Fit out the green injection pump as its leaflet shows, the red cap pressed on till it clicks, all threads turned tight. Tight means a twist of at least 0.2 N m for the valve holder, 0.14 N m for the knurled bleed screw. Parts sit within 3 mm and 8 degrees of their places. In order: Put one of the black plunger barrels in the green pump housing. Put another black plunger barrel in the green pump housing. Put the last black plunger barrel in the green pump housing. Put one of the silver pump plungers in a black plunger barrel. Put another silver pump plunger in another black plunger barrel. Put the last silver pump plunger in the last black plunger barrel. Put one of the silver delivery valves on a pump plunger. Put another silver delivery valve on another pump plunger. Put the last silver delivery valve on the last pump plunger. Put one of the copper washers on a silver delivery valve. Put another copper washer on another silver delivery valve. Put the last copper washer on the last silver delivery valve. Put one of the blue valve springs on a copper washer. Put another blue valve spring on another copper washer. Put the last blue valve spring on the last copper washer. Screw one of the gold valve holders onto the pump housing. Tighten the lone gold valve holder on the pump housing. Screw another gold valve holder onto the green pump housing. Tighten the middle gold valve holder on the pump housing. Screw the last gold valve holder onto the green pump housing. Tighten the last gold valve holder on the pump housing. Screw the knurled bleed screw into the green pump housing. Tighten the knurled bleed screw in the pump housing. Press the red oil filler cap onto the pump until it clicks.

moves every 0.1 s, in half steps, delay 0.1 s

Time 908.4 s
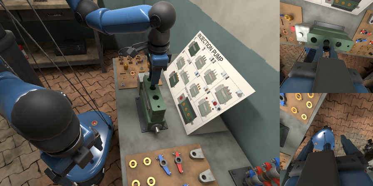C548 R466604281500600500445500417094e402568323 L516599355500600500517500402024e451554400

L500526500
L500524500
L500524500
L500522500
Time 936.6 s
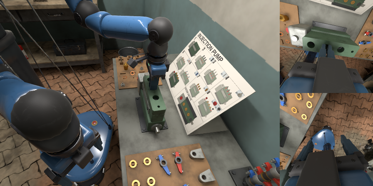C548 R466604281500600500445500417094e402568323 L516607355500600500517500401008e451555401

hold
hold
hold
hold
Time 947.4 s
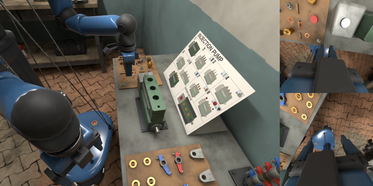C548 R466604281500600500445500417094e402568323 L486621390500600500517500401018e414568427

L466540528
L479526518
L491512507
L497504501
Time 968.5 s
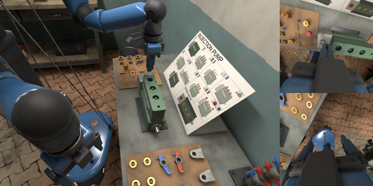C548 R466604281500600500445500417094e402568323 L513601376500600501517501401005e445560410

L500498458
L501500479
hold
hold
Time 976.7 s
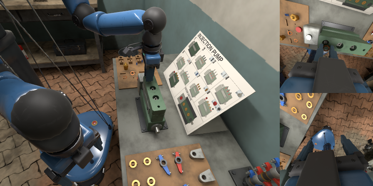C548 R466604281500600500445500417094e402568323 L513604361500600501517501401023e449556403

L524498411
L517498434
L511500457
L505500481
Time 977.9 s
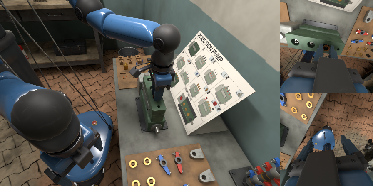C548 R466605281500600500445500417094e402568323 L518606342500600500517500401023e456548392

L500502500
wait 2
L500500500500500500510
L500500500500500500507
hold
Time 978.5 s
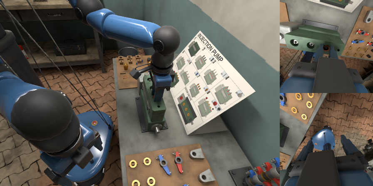C548 R466604281500600500445500417094e402568323 L518607342500600500517500401023e456548392

hold
hold
hold
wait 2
L495486507500496500500
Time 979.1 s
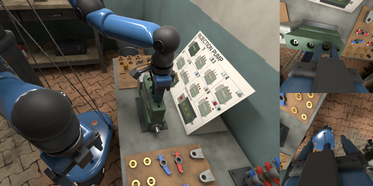C548 R466604281500600500445500417094e402568323 L518607342500600500517500401030e456548392

L491474518500492500503
L479480539500484500500
L470492559500476500500
L463500574502470501500
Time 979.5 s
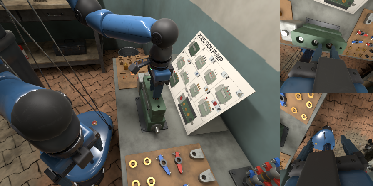C548 R466605280500600500445500417094e402568323 L515603348500600500526500403030e451554398

L459502579502466501500
L458502581500464500500
L458502581500466500500
L458504581502466501500
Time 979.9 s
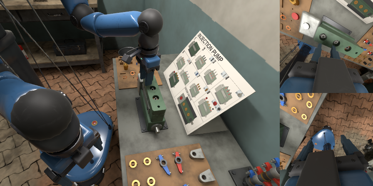C548 R466604281500600500445500417094e402568323 L506603365500600500550500413033e440562410

L458508581502466501500
L460518581500466500500
L460530581500466500500
L458540581502466501500
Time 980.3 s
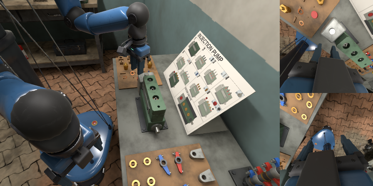C548 R466604281500600500445500417094e402568323 L497606383500600500570500429033e427567421

L459548579502466501500
L462554576500468500500
L464558572500470500500
L466558566502472501500
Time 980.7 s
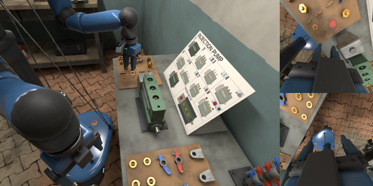C548 R466604281500600500445500417094e402568323 L487619402500600500587500451033e412568428

L468554559502474501500
L477540545500480500500
L485526529500488500500
L493512514
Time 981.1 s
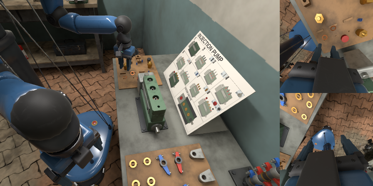C548 R466604281500600500445500417094e402568323 L482628411499600500593500464033e405568430

hold
hold
hold
L500510500501488498500
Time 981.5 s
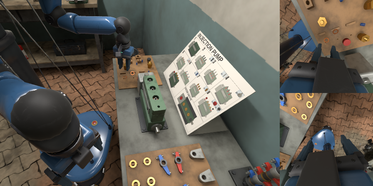C548 R466604281500600500445500417094e402568323 L482629413500600500594500466033e404568430

L499522502501478498500
L499536502500484500500
L500546500500494500500
L500552500
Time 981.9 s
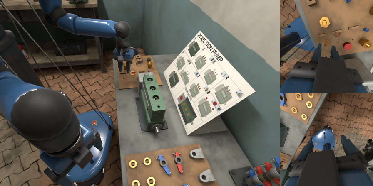C548 R466604281500600500445500417094e402568323 L482636413500600500597500476033e404568430

L500550500
L500538500
L500524500
L500512500
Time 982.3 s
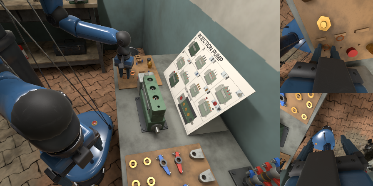C548 R466604281500600500445500417094e402568323 L482645413500600500597500476033e406568430

hold
hold
L500502500500500500488
hold
hold
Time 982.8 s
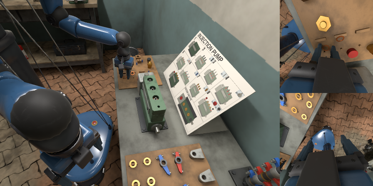C548 R466604281500600500445500417094e402568323 L482645413500600500597500476033e406568430

hold
hold
hold
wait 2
L501486498500500500496
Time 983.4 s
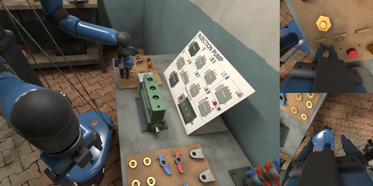C548 R466604281500600500445500417094e402568323 L482645413500600500597500476023e406568430

L502464494500500500509
L511440481
L521424465
L528416453
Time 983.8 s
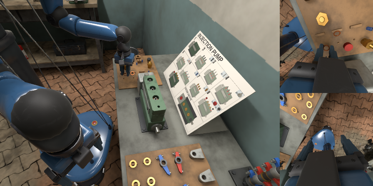C548 R466604281500600500445500417094e402568323 L484633408501600500597500476023e407568430

L530416447
L532416446
L534420442
L539432433
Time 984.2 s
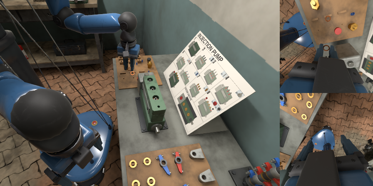C548 R466604281500600500445500417094e402568323 L491615396500600500597500476023e418568426

L544444424
L547456417
L550464414
L553478411
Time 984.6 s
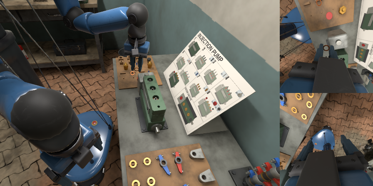C548 R466604281500600500445500417094e402568323 L502605379500600501597500476023e434565416

L551492410
L548500413
L545500423
L536500441
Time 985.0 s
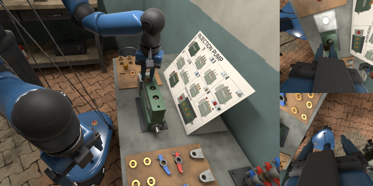C548 R466604281500600500445500417094e402568323 L514604358500600501597501476023e448557404

L522500461
L511500483
hold
hold
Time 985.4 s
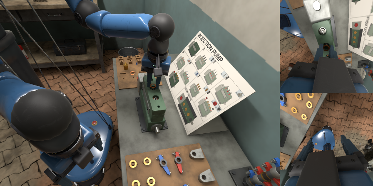C548 R466604281500600500445500417094e402568323 L516604355500600500597500476023e451555400

hold
L500500500
L500504500
L500510500
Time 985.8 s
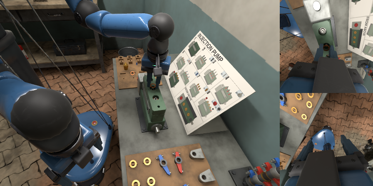C548 R466604281500600500445500417094e402568323 L516604355500600500597500476023e451555401

L500514500
L500514500
L500510500
hold
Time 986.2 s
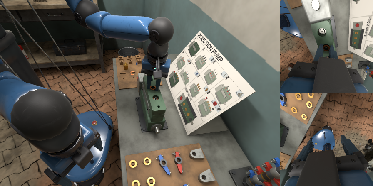C548 R466604281500600500445500417094e402568323 L516607355500600500597500476023e451555401

hold
L500500500500500500510
L500500500500500500507
hold
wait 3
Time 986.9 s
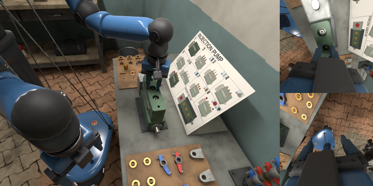C548 R466604281500600500445500417094e402568323 L516607355500600500597500476030e451555401

hold
hold
L495486507499508502500
L493474514497518501503
L492478523496526501500
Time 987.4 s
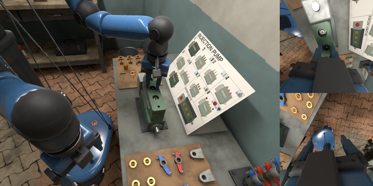C548 R466605281500600500445500417094e402568323 L515604356500600499595500469030e450555402

L490490528495534502500
L489496530495536502500
L487500529494536504500
L488502528494536504500
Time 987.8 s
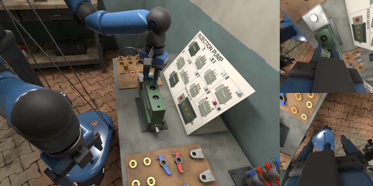C548 R466604281500600500445500417094e402568323 L512603363496600495582500443033e448558406

L487502529496538505500
L487500529497538503500
L487500529495536502500
L487500529495534502500
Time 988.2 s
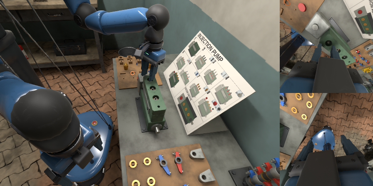C548 R466604281500600500445500417094e402568323 L510603370492599493563499422033e445560410

L489500530494536500500
L489500530494536498500
L490500528495534496500
L490500528495534496500
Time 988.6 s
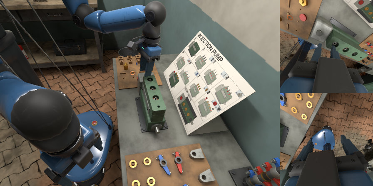C548 R466604281500600500445500417094e402568323 L507603376492599490539494408033e442562414

L489502530497536497500
L489504530499536496500
L489506530499536496500
L489510532501536498500
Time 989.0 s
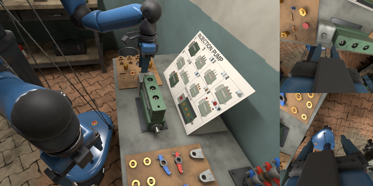C548 R466604281500600500445500417094e402568323 L505604382493599491516492402033e438564417

L489512532504536499500
L490512533507536498500
L489514532506538500500
L489516532506538500500
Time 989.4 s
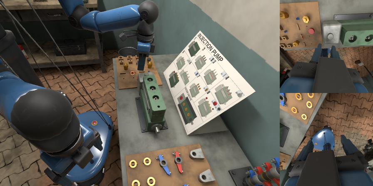C548 R466604281500600500445500417094e402568323 L503607389491600497487496401033e435565419

L489514532508536501500
L491512526508530501500
L493510521506522502500
L496508518506518502500
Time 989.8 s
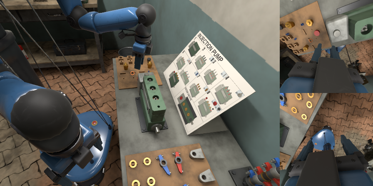C548 R466604281500600500445500417094e402568323 L501610395491599504463501407033e433566420

L496506518506518502500
L494506517506520502500
L494508517506520500500
L494508517506518500500
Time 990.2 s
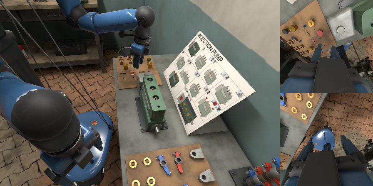C548 R466604281500600500445500417094e402568323 L500611399491599510451504413033e431566421

L494508517506518502500
L494510517506518502500
L495510515506520502500
L496510516508520503500
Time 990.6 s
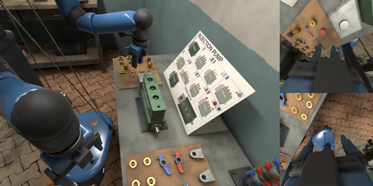C548 R466604281500600500445500417094e402568323 L498614403491598516438507422033e430566422

L496510518507518505500
L494510517505518504500
L494510517505518504500
L494512517507518505500
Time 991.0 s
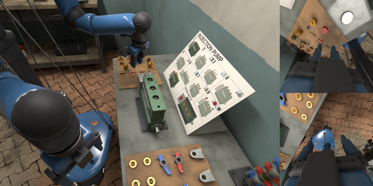C548 R466604281500600500445500417094e402568323 L497616407490597522427508432033e429566422

L493512519507518505500
L494510517507518505500
L494510517506518506500
L494510517506518506500
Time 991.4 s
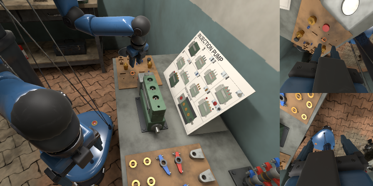C548 R466604281500600500445500417094e402568323 L496619410489596527419508442033e428567422

L493512519508518507500
L492516523509524510500
L491518531510530512500
L490520535510532512500
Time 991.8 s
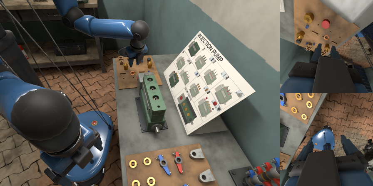C548 R466604281500600500445500417094e402568323 L494622415488593535409504458033e426567423

L490522533509534510500
L491520531508532507500
L493516525507528505500
L496510516504516501500
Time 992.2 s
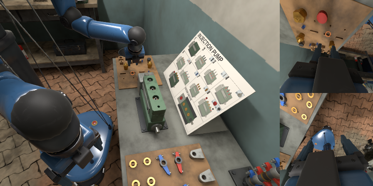C548 R466604281500600500445500417094e402568323 L492627422492590544402500482033e423568424

hold
hold
hold
L500504494486500497500
L500510487472500494500
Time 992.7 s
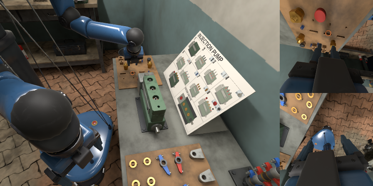C548 R466605281500600500445500417094e402568323 L493627422494591540401501483033e421568425

L500512487468500495500
L502510488468500495500
L502510488472500496500
L501514490476500496500
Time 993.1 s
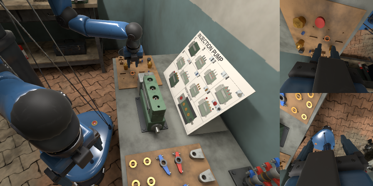C548 R466604281500600500445500417094e402568323 L493630419497598520402501483033e417568427

L500528494486500497500
L499542497
L499552497
L500552500
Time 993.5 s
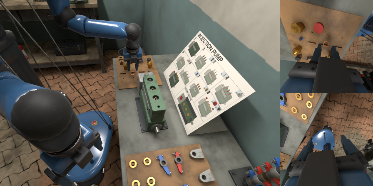C548 R466604281500600500445500417094e402568323 L493639418498599512402500482033e416568427

L500540500
L500524500
L500512500
hold
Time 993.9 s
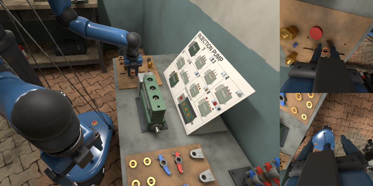C548 R466604281500600500445500417094e402568323 L493645418498599512402500483033e418568427

L500502500500500500487
hold
hold
hold
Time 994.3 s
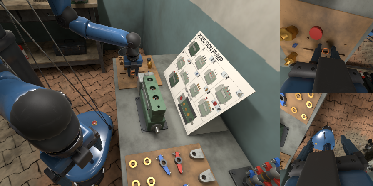C548 R466604281500600500445500417094e402568323 L493645418498599512402500483033e418568427

hold
hold
hold
hold
L501486498500500500496
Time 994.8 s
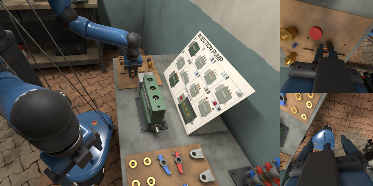C548 R466604281500600500445500417094e402568323 L493645418498599512402500483023e418568427

L505466493498500499509
L511446476494500498500
L516430457490500499500
L520422444488500498500
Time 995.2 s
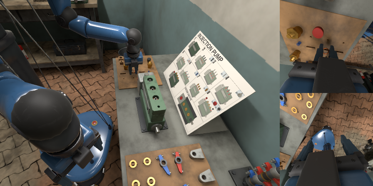C548 R466604281500600500445500417094e402568323 L495636414499600509402501483023e418568427

L524420440487498500500
L524420439487498500500
L527420435485500499500
L528432427484500498500
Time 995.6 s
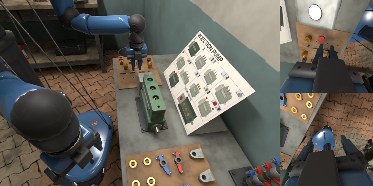C548 R466604281500600500445500417094e402568323 L500618401501600500402501482023e424567424

L532444418482498498500
L534452410480498497500
L536460407480500497500
L537472409480500497500
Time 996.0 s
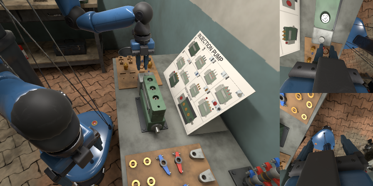C548 R466604281500600500445500417094e402568323 L507606383503599486402500481023e434565419

L534484417481498495500
L525494437484498496500
L515500459490500499500
L507500479494500498500
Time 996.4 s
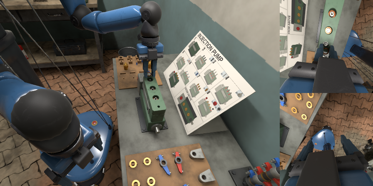C548 R466605281500600500445500417094e402568323 L514603367505597474402500480023e440563415

hold
hold
hold
hold
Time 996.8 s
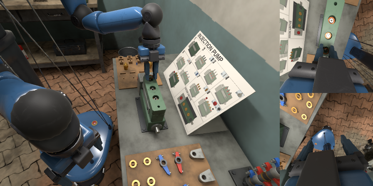C548 R466604281500600500445500417094e402568323 L514603365506596473402500480023e440563415

L500506500
L501510498
L501512498
L500512500
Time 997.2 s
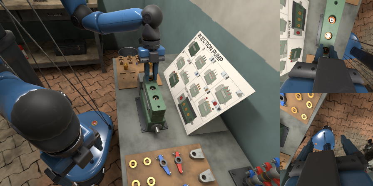C548 R466604281500600500445500417094e402568323 L514605365506596473402500480023e440563415

hold
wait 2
L500500500500500500510
L500500500500500500507
hold
